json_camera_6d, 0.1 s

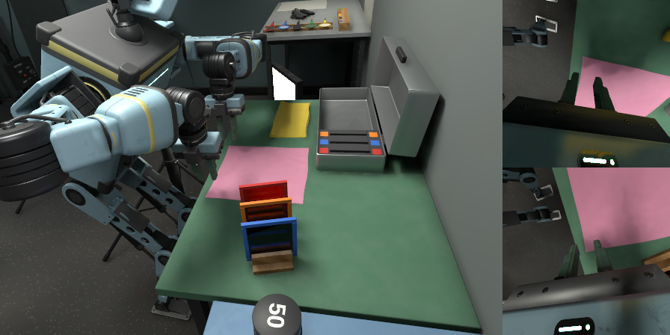R -113 17 825, 15 71 69, 97 2 -23, 27. L -69 -97 983, 9 88 47, 97 3 -24, 27. Base. Camera 542, -9 -81 -58
{"right": {"position": [-0.113, 0.017, 0.825], "rotation": [0.178, -0.701, 0.691, 0.973, 0.022, -0.229], "gripper": 0.027}, "left": {"position": [-0.069, -0.097, 0.983], "rotation": [0.221, -0.480, 0.849, 0.971, 0.027, -0.238], "gripper": 0.027}, "base": [0.000, 0.000, 0.000]}

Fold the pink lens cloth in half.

{"right": {"position": [-0.110, 0.028, 0.832], "rotation": [0.179, -0.700, 0.691, 0.973, 0.022, -0.229], "gripper": 0.027}, "left": {"position": [-0.069, -0.087, 0.989], "rotation": [0.221, -0.480, 0.849, 0.971, 0.028, -0.237], "gripper": 0.027}, "base": [0.000, 0.000, 0.000]}
